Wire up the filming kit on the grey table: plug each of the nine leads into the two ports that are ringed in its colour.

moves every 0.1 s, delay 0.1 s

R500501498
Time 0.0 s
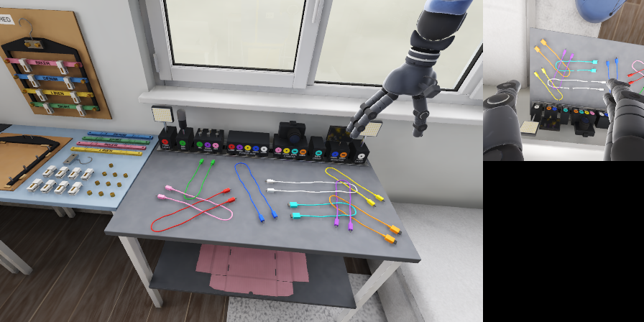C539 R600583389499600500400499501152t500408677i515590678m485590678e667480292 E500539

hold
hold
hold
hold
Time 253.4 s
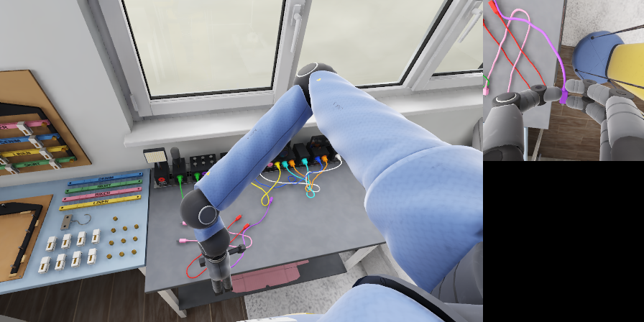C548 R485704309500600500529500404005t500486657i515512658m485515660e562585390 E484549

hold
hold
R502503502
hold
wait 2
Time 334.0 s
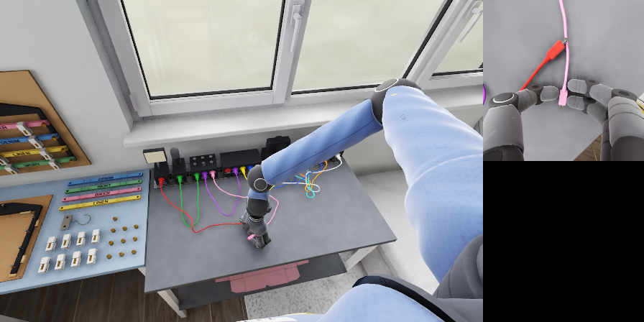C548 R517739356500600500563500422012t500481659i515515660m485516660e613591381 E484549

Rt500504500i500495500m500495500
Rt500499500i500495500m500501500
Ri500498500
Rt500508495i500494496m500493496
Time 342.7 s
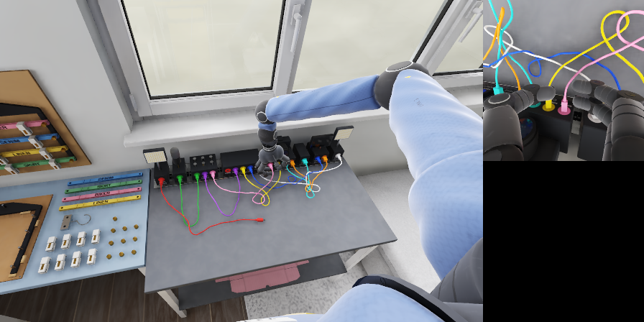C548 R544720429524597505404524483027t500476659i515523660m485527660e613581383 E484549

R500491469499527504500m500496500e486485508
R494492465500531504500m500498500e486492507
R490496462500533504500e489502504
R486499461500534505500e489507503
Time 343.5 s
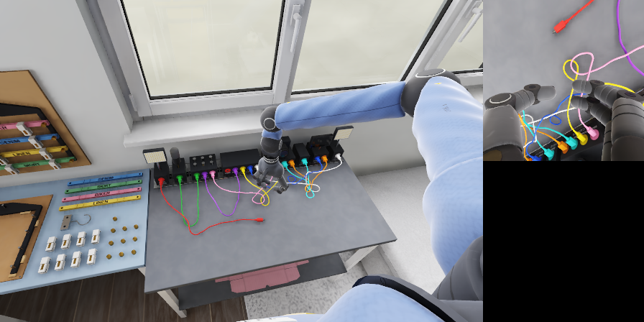C548 R536715400510599494424511564025t500476659i515523660m485523660e628583376 E484549

R485513463503533504500e482518504
R484514463504533504500
R486515465504532503500
R486514468504529502500
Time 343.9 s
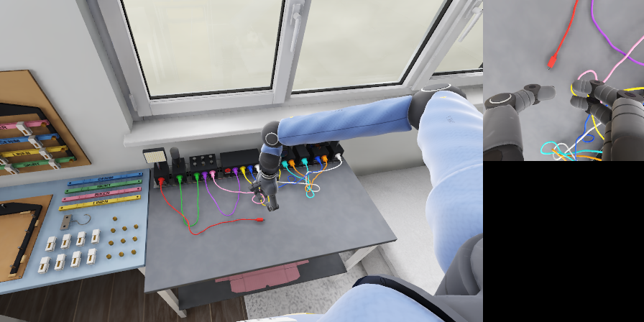C548 R529720385503600496462504592025t500476659i515523660m485523660e633590372 E484549

R489513474503524501500
R492510480502518501500
R496507489501510501500
R499503496500503501500
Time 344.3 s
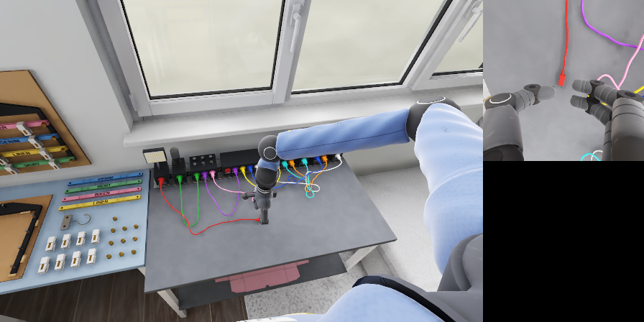C548 R525724375501600500493500600025t500476659i515523660m485523660e634597369 E484549

hold
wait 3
R500503499
hold
R500503499e464500519
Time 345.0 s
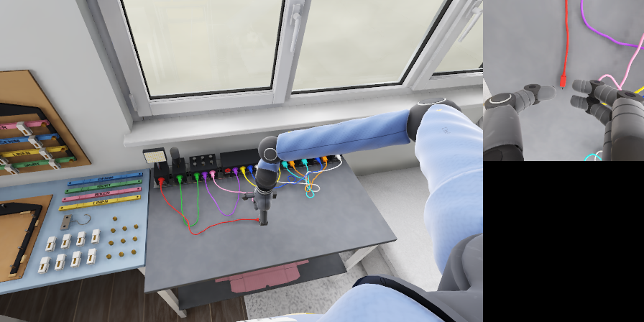C548 R524724375500600500494500600025t500476659i515523660m485523660e634598369 E484549

hold
hold
R498515500
R496527499
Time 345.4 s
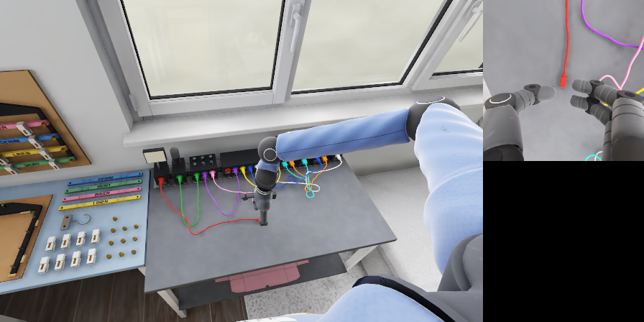C548 R524724375500600500494500600025t500476659i515523660m485523660e633597369 E484549

R495534498499501500500
R497532499
R499525499e462513513
R501518498
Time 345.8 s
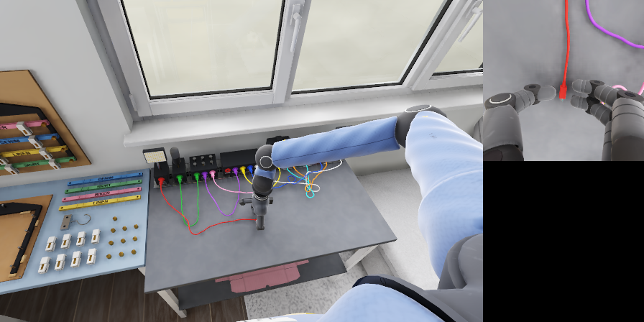C548 R522735375501600500495500600025t500476659i515523660m485523660e629604369 E484549

R501510500
Ri500500501
hold
hold
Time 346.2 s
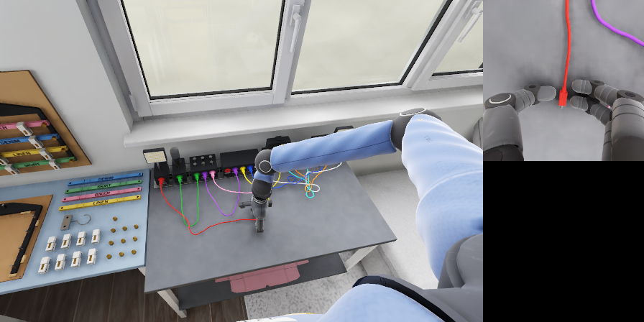C548 R522739375501600500495500600024t500476658i515523659m485523659e628605369 E484549

R501503499t500504501i500496501m500496501
R501502499
R501502499t500504500i500496500m500495500
Rt500503500i500495500m500495500
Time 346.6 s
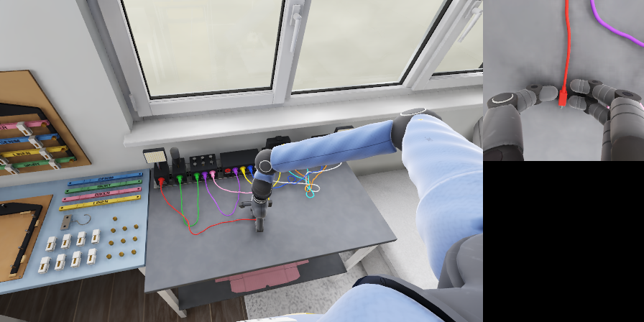C548 R522739375500600500495500600019t500479659i515520660m485520660e628605369 E484549

Rt500503500i500495500m500495500
Rt500503500i500496500m500495500
Rt500504500i500495500m500495500
Rt500499500i500495500m500499500
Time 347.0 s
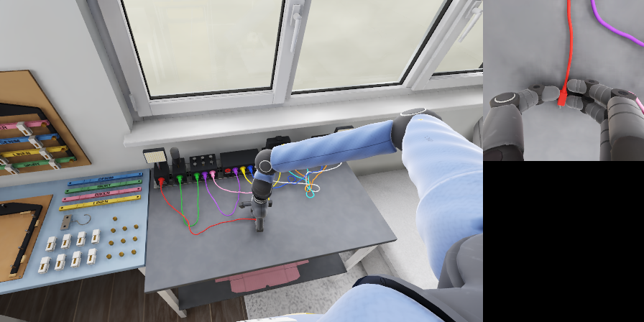C548 R522739375500600500495500600009t500483659i515515660m485514660e628605369 E484549

Ri500495500m500501500
Ri500495500
Ri500495500
Ri500495500
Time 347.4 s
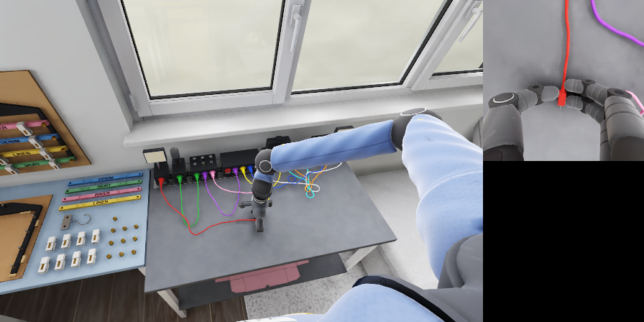C548 R522739375500600500495500600009t500481659i515510660m485514660e628605369 E484549

Ri500495500
Rt500502499i500499499m500499499
Rt500510495i500494496m500492496
Rt500518490i500488492m500486493
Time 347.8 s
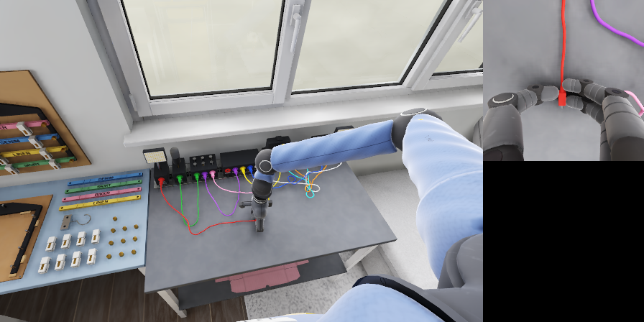C548 R522739375500600500495500600008t500481659i515508660m485515660e628605369 E484549

Rt500521487i500483489m500483490
hold
Rt500520488m500483491
Rt500516491i500486492m500486493
